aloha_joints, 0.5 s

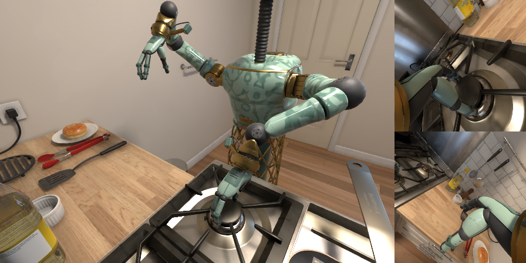R joints 153 51 69 96 106 88 -138, 392 -211 322, 0 0 -100, 100 0 0, 81, tips 13 -10 103, 18 89 104, 3 90 105. L joints 108 32 54 92 65 44 -107, 512 139 49, 2 0 -100, -100 5 -2, 69, tips 12 2 105, 17 -79 106, 4 -79 105. Torso joints 731. Camera 802 297 452, -67 -56 -48, -63 78 -3
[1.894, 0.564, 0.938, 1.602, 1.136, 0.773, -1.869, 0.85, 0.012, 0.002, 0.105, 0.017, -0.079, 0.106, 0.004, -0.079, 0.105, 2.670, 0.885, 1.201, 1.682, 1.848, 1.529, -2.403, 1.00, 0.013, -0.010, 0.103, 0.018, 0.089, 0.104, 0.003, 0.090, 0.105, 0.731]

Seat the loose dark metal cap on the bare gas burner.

[1.864, 0.557, 0.929, 1.602, 1.090, 0.760, -1.827, 0.67, 0.014, -0.028, 0.104, 0.016, -0.058, 0.106, 0.004, -0.072, 0.105, 2.670, 0.885, 1.201, 1.682, 1.848, 1.529, -2.403, 1.00, 0.013, -0.010, 0.103, 0.018, 0.089, 0.104, 0.003, 0.090, 0.105, 0.731]
